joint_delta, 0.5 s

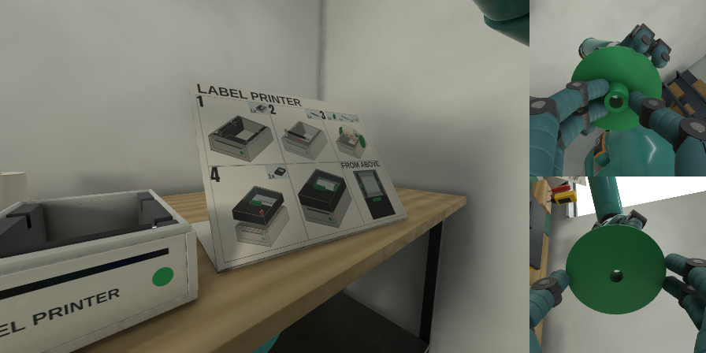R joints 109 40 -47 127 52 -27 53, 321 198 383, -4 100 6, 13 -5 99, 86, tips 0 -53 145, 12 50 147, -12 50 147. L joints 111 134 -74 126 21 68 -135, 318 226 384, 6 -100 -1, -73 -5 68, 16, tips 0 17 146, 12 -16 147, -12 -16 147. Torso joints 363. Base. Head 6 7. Camera 184 9 147, 99 10 -12, 10 -100 0

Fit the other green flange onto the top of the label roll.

R495518504511510506497485t500505500i500495500m500496500 L497508493474494535503523t500512500i500488500m500488500 B500500500 E499500
